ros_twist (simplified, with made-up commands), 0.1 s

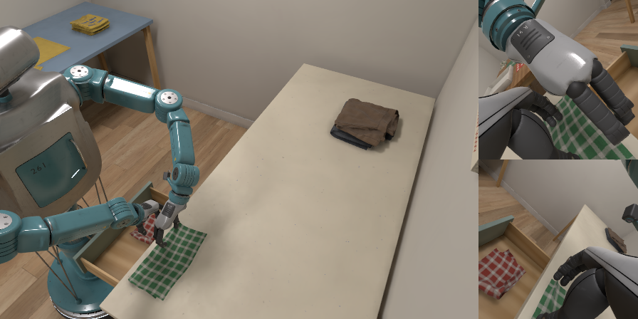R 447 68 878, 0 0 -100, 0 100 0, 57, tips 15 11 124, 21 82 126, 4 83 126. L 521 69 877, 0 0 -100, 0 100 0, 56, tips 15 -11 125, 21 -83 125, 4 -82 126. Base. Camera 1037 -358 1852, -36 61 -71, 86 51 0

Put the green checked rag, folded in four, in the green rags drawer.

right_twist: {linear: {x: 0.021, y: -0.023, z: -0.020}, angular: {x: 0.00, y: 0.00, z: 0.00}}
right_gripper: {position: 0.057}
right_thumb: {thumb_x: 0.000, thumb_y: 0.000, thumb_z: 0.000}
right_index: {index_x: 0.000, index_y: 0.000, index_z: 0.000}
right_middle: {middle_x: 0.000, middle_y: 0.000, middle_z: 0.000}
left_twist: {linear: {x: 0.024, y: -0.014, z: -0.020}, angular: {x: 0.00, y: 0.00, z: 0.00}}
left_gripper: {position: 0.057}
left_thumb: {thumb_x: 0.000, thumb_y: 0.000, thumb_z: 0.000}
left_index: {index_x: 0.000, index_y: 0.000, index_z: 0.000}
left_middle: {middle_x: 0.000, middle_y: 0.000, middle_z: 0.000}
cmd_vel: {linear: {x: 0.000, y: 0.000}, angular: {z: 0.00}}
